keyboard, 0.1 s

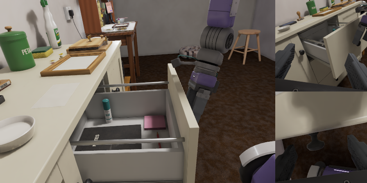R 134 318 468, -35 91 -24, 6 27 96, 94. L 219 173 138, -73 7 68, 64 42 64, 94. Camera 416, -4 45 89, 100 8 0

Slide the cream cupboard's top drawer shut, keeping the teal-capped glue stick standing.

R> a1 f3 s3 j1 x40
